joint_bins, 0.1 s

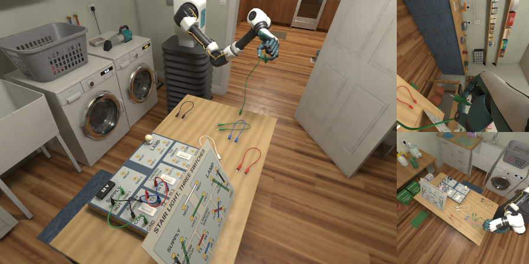R joints 53 18 89 -28 -92 -26, 547 -494 407, -8 -73 -68, 97 -21 12, 1, tips 19 35 106, 18 56 108, 6 46 63, -10 43 56, -22 42 50. Torso joints 445. Base. Camera 579 -1508 830, -24 70 -67, 94 34 3

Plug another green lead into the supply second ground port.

126 130 137 140 131 120 0 128 128 128 128 128 128 128 128 128 128 128 128 128 128 128 128 128 128 128
